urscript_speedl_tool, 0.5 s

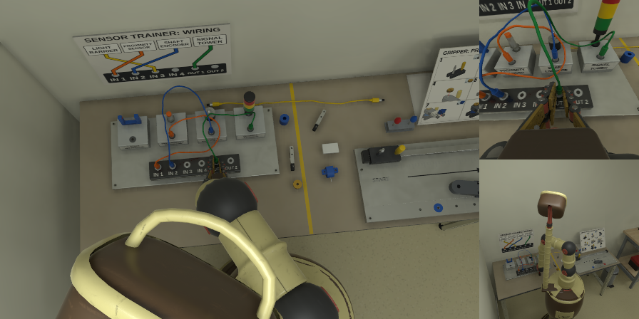R -73 1412 371, -9 69 72, 100 3 10, 14. Camera 1485, 0 96 26, 100 0 0

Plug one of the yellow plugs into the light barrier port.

speedl(in_tool([-0.001, -0.001, -0.001, 0.00, 0.00, 0.00]), a=5)
rq_move(194)
